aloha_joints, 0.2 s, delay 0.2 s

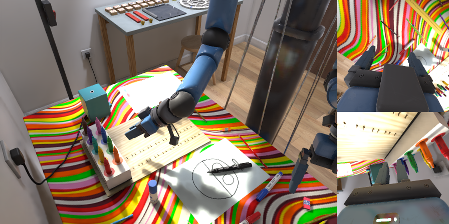R joints -16 9 78 -47 -78 97, 551 -249 105, 36 -64 -67, 93 33 18, 23. L joints 7 6 119 -3 -105 7, 507 281 249, 34 9 -94, 26 -97 0, 94. Torso joints 751. Base. Camera 905 205 711, -57 -47 -67, -64 77 0
[0.129, 0.100, 2.076, -0.047, -1.824, 0.115, 1.00, -0.275, 0.151, 1.359, -0.825, -1.355, 1.697, 0.25, 0.751, 0.000, 0.000, 0.000]

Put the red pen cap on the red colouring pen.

[0.129, 0.100, 2.077, -0.047, -1.824, 0.115, 1.00, -0.184, 0.089, 1.517, -0.622, -1.480, 1.746, 0.25, 0.751, 0.000, 0.000, 0.000]
